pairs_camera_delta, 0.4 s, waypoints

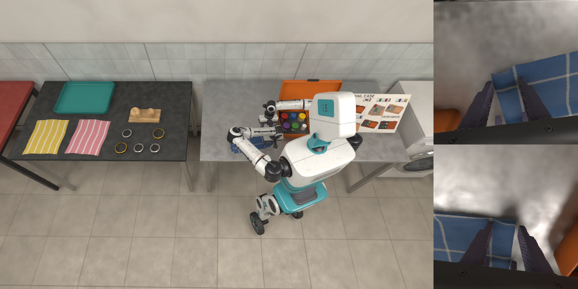R 363 -88 1777, -1 66 75, 99 -8 8, 47. L 373 -9 1732, -5 30 95, -99 8 -8, 47. Base. Camera 1530, -1 -48 -87

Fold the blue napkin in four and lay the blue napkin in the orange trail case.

R: position x=-2 y=+0 z=+1 rotation rx=-0.7 ry=+0.1 rz=+0.0 grip=-17 | L: position x=-3 y=+2 z=+1 rotation rx=+0.7 ry=-0.3 rz=+0.6 grip=-13
